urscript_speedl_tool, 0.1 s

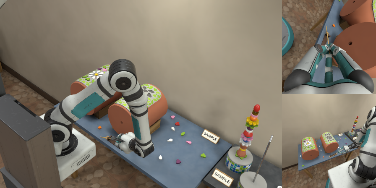R -60 1192 1156, -48 54 70, 83 2 56, 0, tips 0 -7 147, 7 -3 150, 4 6 150, -5 5 150, -6 -3 147. Base. Camera 1298, 3 61 79, 100 -4 0

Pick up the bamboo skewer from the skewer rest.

speedl(in_tool([0.176, 0.017, -0.045, 0.23, -0.07, -0.42]), a=5)
rq_move(245)
set_thumb([0.000, 0.000, 0.000])
set_index([0.000, 0.000, 0.000])
set_middle([0.000, 0.000, 0.000])
set_ring([0.000, 0.000, 0.000])
set_little([0.000, 0.000, 0.000])
set_base([0.000, 0.000, 0.00])
